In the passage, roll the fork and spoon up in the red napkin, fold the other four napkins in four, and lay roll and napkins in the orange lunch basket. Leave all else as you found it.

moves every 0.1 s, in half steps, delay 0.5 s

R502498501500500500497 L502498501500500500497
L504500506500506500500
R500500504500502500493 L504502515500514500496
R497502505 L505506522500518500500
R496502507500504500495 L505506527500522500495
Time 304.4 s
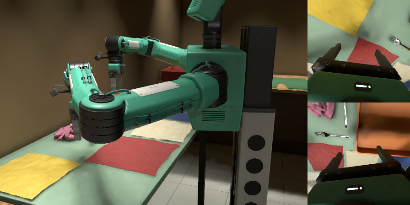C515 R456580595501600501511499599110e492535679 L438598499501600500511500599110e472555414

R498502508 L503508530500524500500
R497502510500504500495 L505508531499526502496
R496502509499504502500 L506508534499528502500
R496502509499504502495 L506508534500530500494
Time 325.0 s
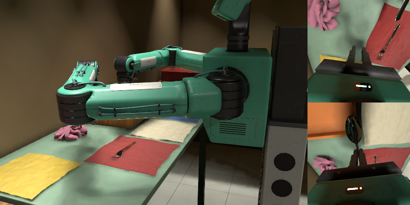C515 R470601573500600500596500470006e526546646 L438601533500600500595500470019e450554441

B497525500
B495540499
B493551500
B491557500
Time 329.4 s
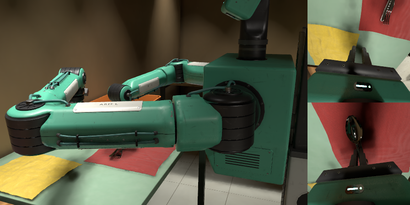C515 R468622525500600500593500464006e529557594 L434601488500600500593500463019e440554396

hold
hold
hold
hold
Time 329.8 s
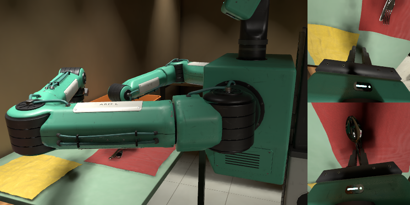C515 R468622526500600500593500464012e529557594 L434601488500600500593500463019e440554396

R503474499 L501502498500488500500
R503452499 L501506498500476500500
R501458498 L503508499500472500500
R503478499500498500500 L503506499500472500500
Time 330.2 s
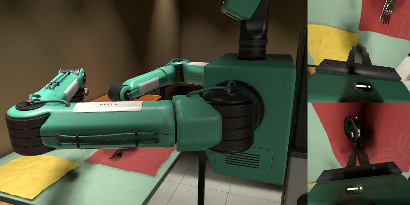C515 R468622525500600500593500464017e529557594 L434601488500600500593500463019e440554396

R501492503500494500500 L502506501500472500500
R499496506500492500500 L501506503502472501500
R500498509500488500500 L503506504502472501500
R499498511500484500500 L504506504500472500500
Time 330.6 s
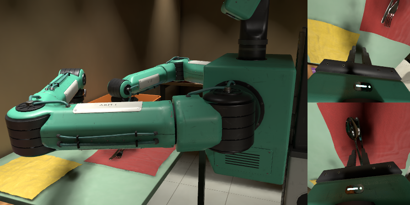C515 R468616525500600500593500463017e530554594 L434602488500600500596500474019e440555396

R497498514500482500500 L504506504500474500500
R498500517500478500505e508496506 L504504506500474500505
R498500517500476500500e508492506 L505504509500472500500
R497498519502474501500e508494506 L505504509500472500500
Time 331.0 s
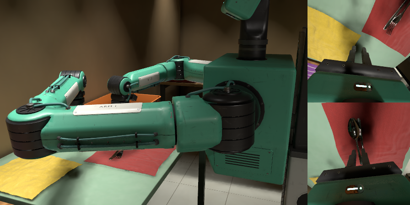C515 R468614526500600500595500468017e530553595 L434604489500600500600500495019e440556396

R497498521502470501500e508502506 L505504509500474500500e500496513
R497498523500468500504e509504504 L506504510500474500500e500496513
R497498523500468500500 L505502512500474500500e501504512
R497500525500466500500 L505504512500474500505
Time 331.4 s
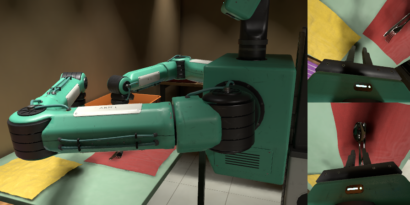C515 R468615530500600500598500483022e532553596 L434605490500600500599500515024e440557398

R495500524500464500500 L505504512502474501500
R496500527500464500504 L505504512502474501500
R496498527502464501500 L505506512500474500500
R496498527502464501500 L507506512500474500500
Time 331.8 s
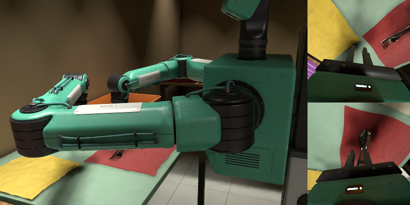C515 R467614535500600500600500505026e534552597 L435607493500600500594500535024e440557400

R496498527500462500500 L507506512500474500500
R494500526500462500500 L505506512500474500505
R495500524500462500500 L505508512500474500500
R495498524502464501505 L505510512500474500500
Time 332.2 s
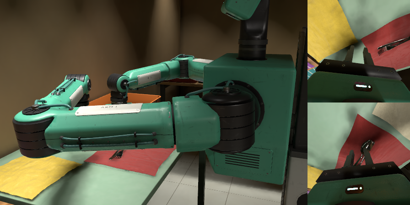C515 R466615541500600500595500531030e537552599 L436608495500600500585500552029e440558403

R495498524502464501500 L507510512502476501500
R495500524500464500500 L507510512502476501500
R496500522500466500500 L505510512500476500500e503506513
R495500520500468500500 L505514512500476500500e503506513
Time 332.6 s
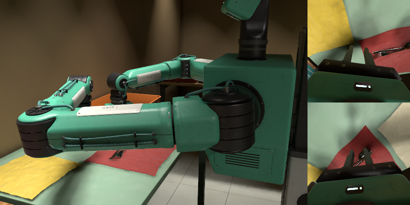C515 R464615546500600500582500557030e539552600 L437610498500600500573500568034e441560406

R495506520502468501500 L505518512500474500500e504512515
R495514520502470501500 L506526510500474500500e504514515
R494522517500472500500 L506532510502478501500
R494528513500476500500 L505532509502482501500
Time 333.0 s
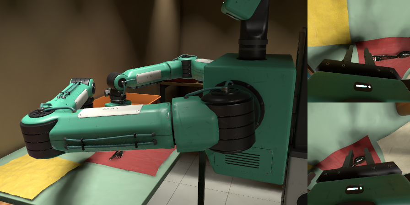C515 R463615551500600500567500575035e541553601 L438612501500600500561500579034e441562409

R497520505500484500500 L503520504500488500500
hold
hold
hold
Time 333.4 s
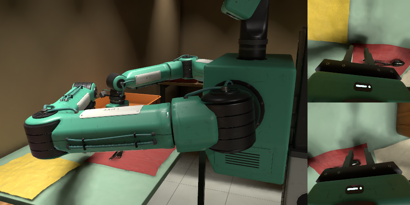C515 R461618557500600500545500589035e542553602 L439617504500600500543500590034e442564412

L501498498
hold
hold
L501498498
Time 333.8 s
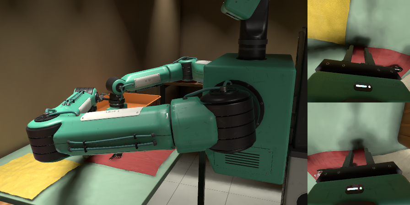C515 R461621558500600500536500593035e542555602 L440621505500600500536500593034e442566413

hold
hold
R502508496502502501500 L503510495
R503516495 L504518491
R503512495 L504514493
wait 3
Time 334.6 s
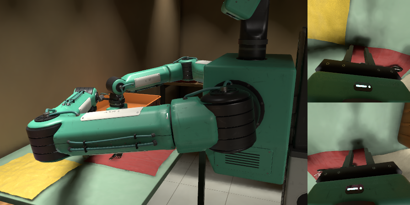C515 R461621558500600500536500593035e542555602 L440621505500600500536500593034e442566413

R501500498 L501500498
R501502498 L501502498
R501504498 L501504498
R501504498 L502506496
R501504498 L502506496
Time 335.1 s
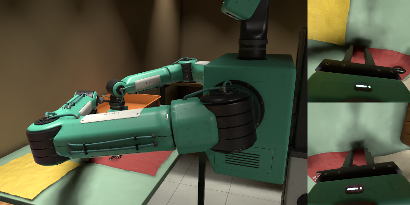C515 R461624558500600500537500593035e542556601 L440624505500600500536500593034e442568412

R501504498 L501504498
R501506498 L501506498
hold
L501506498501500498500
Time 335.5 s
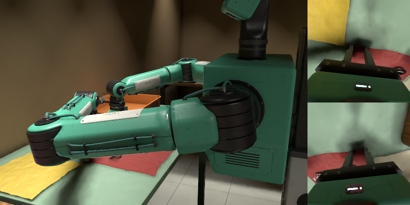C515 R461625558500600500537500593035e542557601 L440625505500600500536500593034e442568412

R503504499
R502504496500500500496 L503506499500500500496
R500504496 L504506502
R499504493500500500496 L504504504500500500496
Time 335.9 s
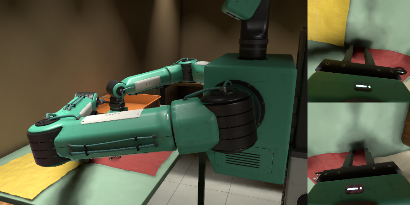C515 R461625558500600500537500593035e541557601 L440625504500600500536500593034e442569412

R500504491 L504504506
R500504491500500500496 L504504506500500500496
R498504490 L504504504
R498504490500500500496 L504504504502500501496
